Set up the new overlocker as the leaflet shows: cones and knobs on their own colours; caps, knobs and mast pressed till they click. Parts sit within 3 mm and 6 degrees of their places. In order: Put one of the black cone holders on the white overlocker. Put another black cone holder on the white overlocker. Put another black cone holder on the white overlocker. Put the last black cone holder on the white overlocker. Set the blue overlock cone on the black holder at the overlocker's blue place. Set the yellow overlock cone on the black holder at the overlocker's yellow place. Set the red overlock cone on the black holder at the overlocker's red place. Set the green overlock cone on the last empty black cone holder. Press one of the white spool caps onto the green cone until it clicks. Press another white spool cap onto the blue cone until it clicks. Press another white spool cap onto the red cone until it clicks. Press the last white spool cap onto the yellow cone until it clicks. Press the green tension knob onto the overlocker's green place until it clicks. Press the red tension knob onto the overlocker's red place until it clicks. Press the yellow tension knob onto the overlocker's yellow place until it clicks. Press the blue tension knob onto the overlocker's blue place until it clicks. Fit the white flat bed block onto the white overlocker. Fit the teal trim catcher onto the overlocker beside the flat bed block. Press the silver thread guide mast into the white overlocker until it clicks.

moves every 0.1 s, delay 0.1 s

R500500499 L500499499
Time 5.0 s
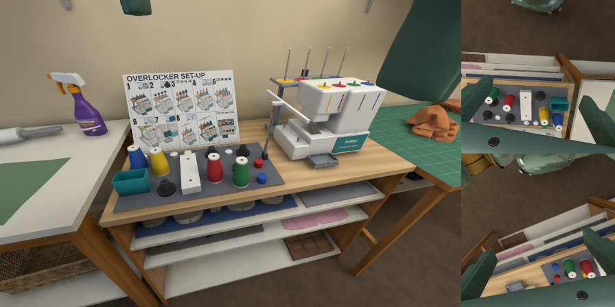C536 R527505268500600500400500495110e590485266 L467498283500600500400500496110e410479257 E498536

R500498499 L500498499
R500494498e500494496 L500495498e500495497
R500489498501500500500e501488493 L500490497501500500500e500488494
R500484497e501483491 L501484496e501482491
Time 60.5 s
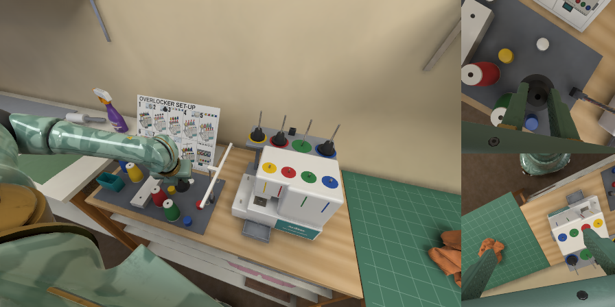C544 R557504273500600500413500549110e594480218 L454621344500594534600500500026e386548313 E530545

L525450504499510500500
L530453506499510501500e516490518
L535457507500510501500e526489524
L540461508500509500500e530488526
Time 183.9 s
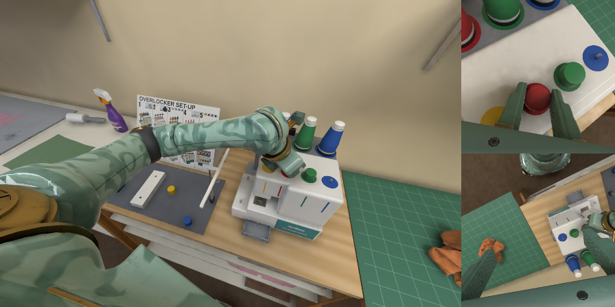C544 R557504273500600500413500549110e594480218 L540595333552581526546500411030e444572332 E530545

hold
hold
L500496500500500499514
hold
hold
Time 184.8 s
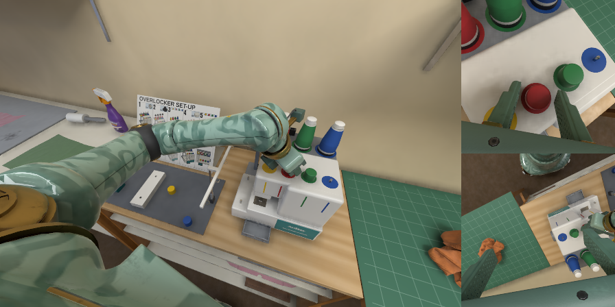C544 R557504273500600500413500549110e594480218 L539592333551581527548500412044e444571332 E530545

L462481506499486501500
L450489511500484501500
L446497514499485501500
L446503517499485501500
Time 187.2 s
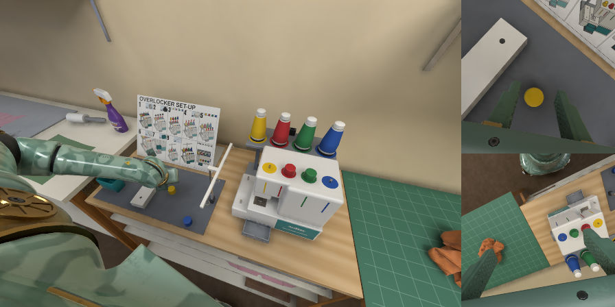C544 R558504273500600500413500549110e595480218 L434644357490586549598500519044e383556308 E530545

hold
hold
hold
L501499500
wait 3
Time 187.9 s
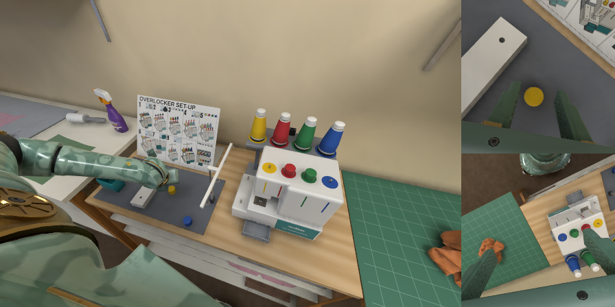C544 R558504273500600500413500549110e595480218 L434644357490586549598500519044e383557308 E530545

L500508500500500500504
L500517500
L500520500
L500519500
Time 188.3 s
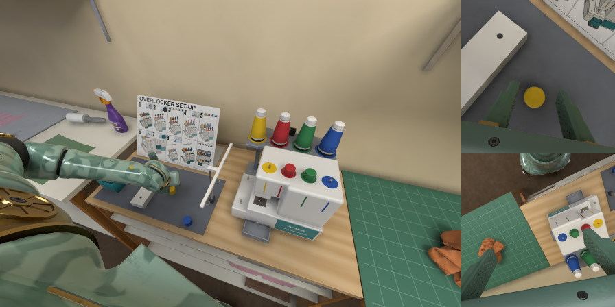C544 R557504273500600500413500549110e595480218 L434649357490586549598500519048e384559308 E530545

L500517499
L500514499
L500508499
L500502500
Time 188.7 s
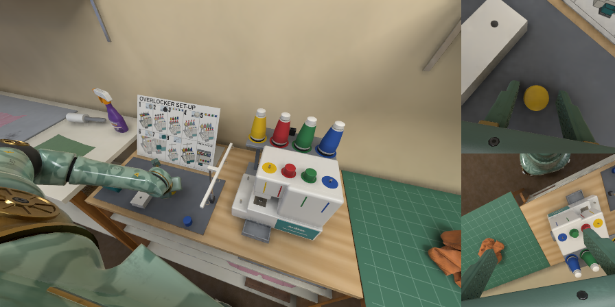C544 R558504273500600500413500549110e595480218 L434656357490586549598500519048e386564309 E530545

hold
hold
L500499500500500500460
L500499500500500500460
L500499499500500500460
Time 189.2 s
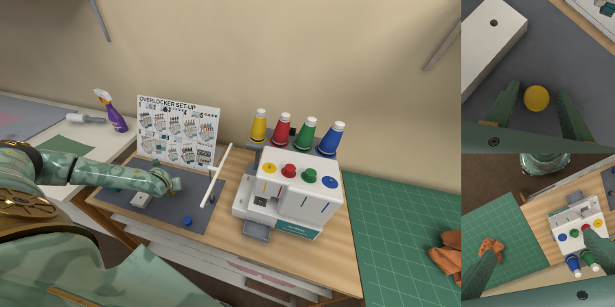C544 R558504273500600500413500549110e595480218 L434656357490586549598500519033e387564309 E530545

L500500499500500500490
L500498500500500500490
L501485500500502500490
L503469500500505500500
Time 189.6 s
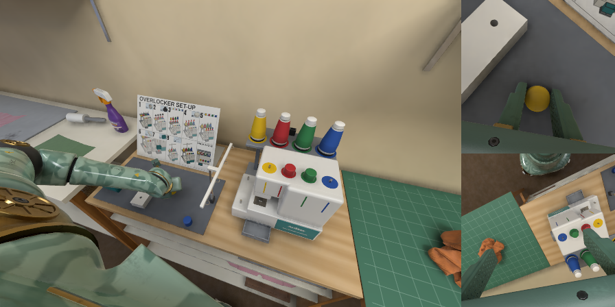C544 R558504273500600500413500549110e595480218 L435655357490587549598500519030e386564308 E530545

L508457500500509500500
L513452499499512500500
L518451499499513500500
L522451498500513500500
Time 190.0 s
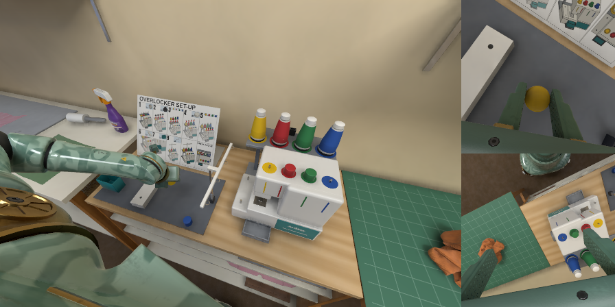C544 R557504273500600500413500549110e595480218 L439636357497587550600500504030e382553307 E530545

L527454498500513500500
L532457497500512500500
L537461496500512499500
L540464496500511499500
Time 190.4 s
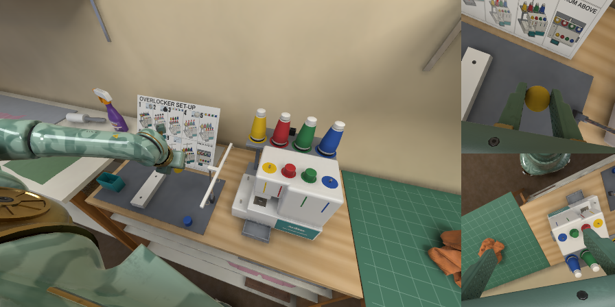C544 R558504273500600500413500549110e595480218 L451616356507586550599501485030e381547307 E530545

L542466495500511500500
L544468493500512500500e523515522
L546471492500512500500e527515525
L546473491500512500500e533514526
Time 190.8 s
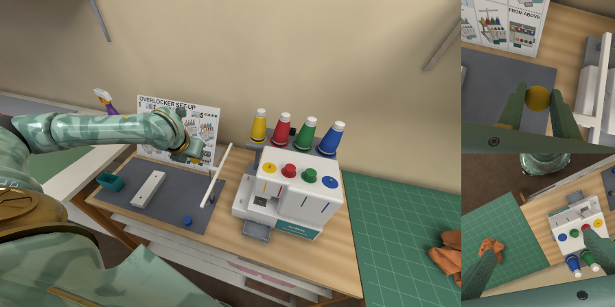C544 R557504273500600500413500549110e594480218 L470601353516586548595500468030e388553314 E530545

L546474489500512500500
L547475488500512500500
L548477487500512500500
L548479487500511499500
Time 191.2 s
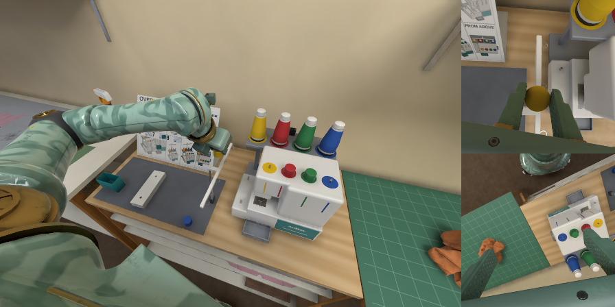C544 R557504273500600500413500549110e594480218 L491590348524587544587501451030e404558326 E530545

L549481486500510499500
L548482486500510499500
L544487487500510500500
L539493489500510500500
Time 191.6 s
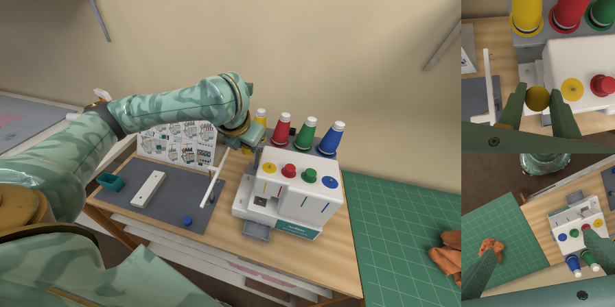C544 R557504273500600500413500549110e594480218 L512582342531587539578500438030e425558335 E530545

L532500490500509499500
L525506492500508499500
L516512495500507499500
L510515496500506499500
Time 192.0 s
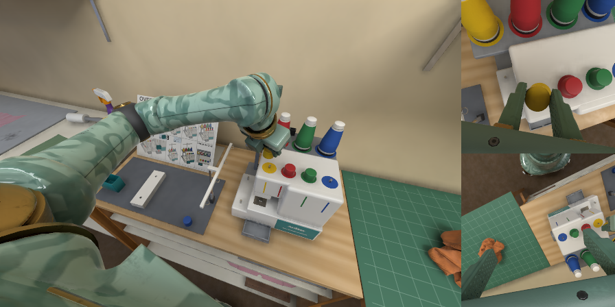C544 R557504273500600500413500549110e594480218 L525583338535587535569501428030e439559336 E530545

L504510498
hold
hold
hold
hold
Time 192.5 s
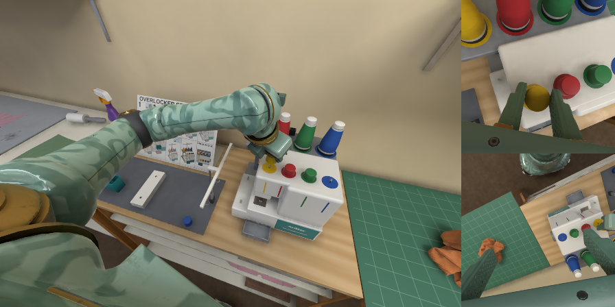C544 R557504273500600500413500549110e594480218 L527587337537586533567500425030e440563335 E530545

hold
L500506499
L500512499501500499500
L500513499
L500510500
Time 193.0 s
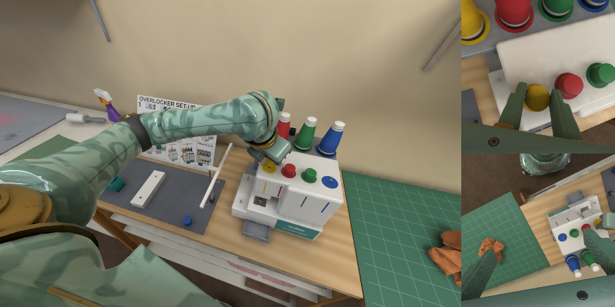C544 R558504273500600500413500549110e594480218 L527590337538586534567500425030e439565334 E530545

L500509499
L500508499
hold
hold
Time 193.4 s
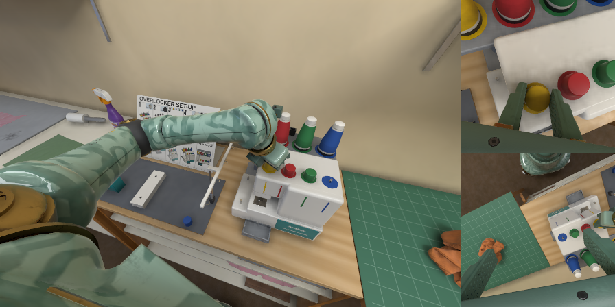C544 R557504273500600500413500549110e594480218 L527594337538586534567500425030e438568333 E530545

hold
L500503500
L500506500e499508497
L500508499
L500510499
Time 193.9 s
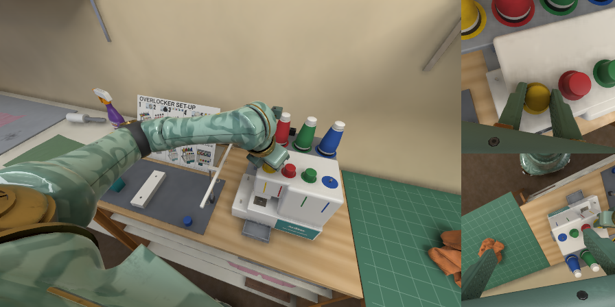C544 R557504273500600500413500549110e595480219 L527595338539586535567500425030e438570333 E530545

L500511499
L500510499
L500507499
L500504499
L500501499
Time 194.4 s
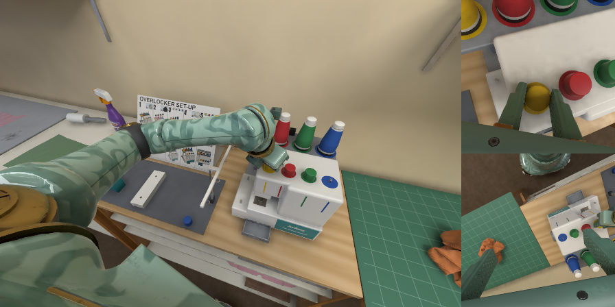C544 R558504273500600500413500549110e595480219 L527595338539585535567500426030e438570333 E530545

L500498499
L500497499
hold
hold
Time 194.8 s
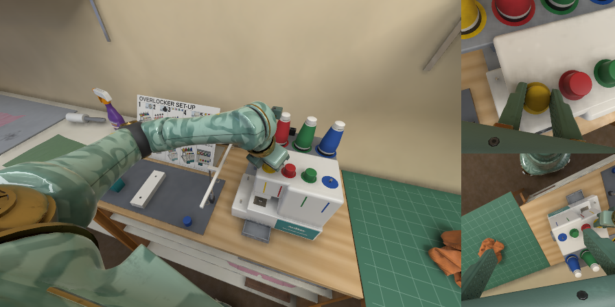C544 R557504273500600500413500549110e594480218 L527595337538586534567500426030e438569333 E530545

L500497499500500500514
hold
hold
hold
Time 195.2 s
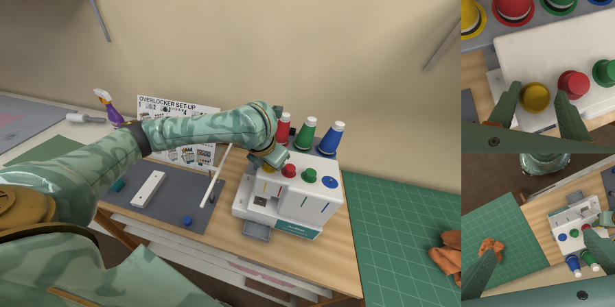C544 R557504273500600500413500549110e594480218 L527594337538586534567500426044e438569333 E530545

L496493499500501500500
L489481498499503500500
L476477498499505500500
L460483502500506500500
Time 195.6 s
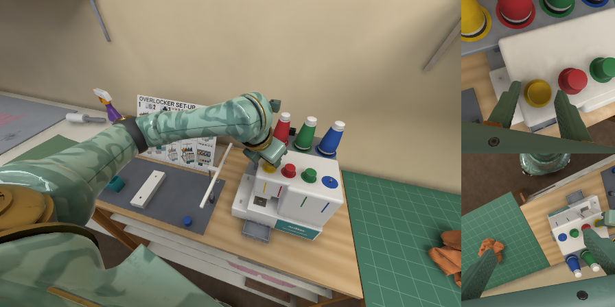C544 R557504273500600500413500549110e594480218 L523589337539586533564500423044e436566334 E530545

L450493506500507500500
L447503508499507501500
L448511508499507501500
L450517507499507501500
